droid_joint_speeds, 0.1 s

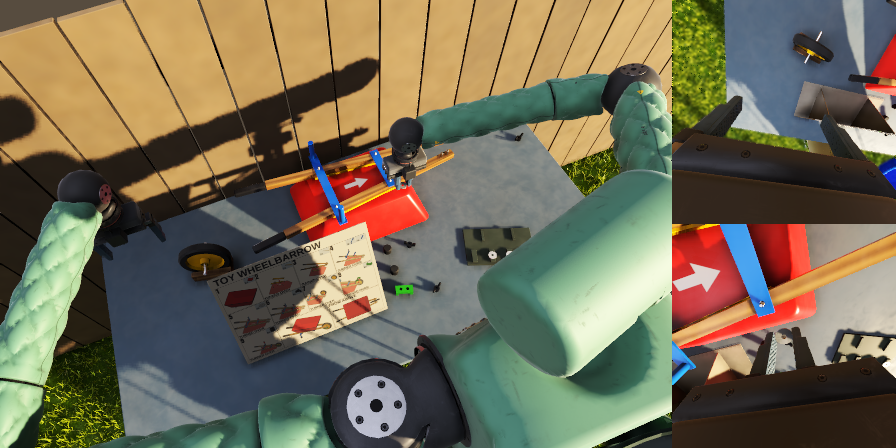R joints 77 38 -98 110 -105 79 -104, 682 -87 177, -1 0 -100, -3 -100 0, 23. L joints 87 85 -85 111 90 -92 25, 628 602 403, 0 0 -100, 0 -100 0, 110. Torso joints 793. Base. Camera -5 283 1303, 49 -11 -87, -35 -93 -8

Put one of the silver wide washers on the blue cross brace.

[0.05, -0.25, 0.07, -0.47, 0.14, 0.03, -0.38, 1.00, 0.00, 0.00, 0.00, 0.01, 0.00, 0.00, 0.01, 0.00, 0.000, 0.000, 0.000, 0.00]
